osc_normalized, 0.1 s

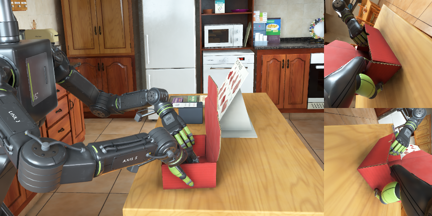R 554 -109 21, 48 10 -87, -9 99 6, 5, tips 13 42 122, 20 62 124, 4 62 124, -13 63 121, -27 64 109. L 537 130 27, 49 -1 -87, -9 99 -6, 13, tips 16 -37 122, 21 -64 124, 4 -64 124, -12 -64 121, -28 -65 109. Base. Camera 545 -1081 518, -6 96 -27, 100 5 -4

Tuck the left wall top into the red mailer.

[0.000, 0.000, 0.000, 0.000, 0.000, 0.000, 1.00, 0.000, 0.000, 0.000, 0.000, 0.000, 0.000, 0.000, 0.000, 0.000, 0.000, 0.000, 0.000, 0.000, 0.000, 0.000, 0.000, 0.006, 0.002, -0.033, -0.004, -0.004, 1.00, 0.000, 0.000, 0.000, 0.000, 0.000, 0.000, -0.003, 0.007, 0.001, 0.000, 0.000, 0.000, 0.000, 0.006, 0.000, 0.000, 0.000, 0.000]
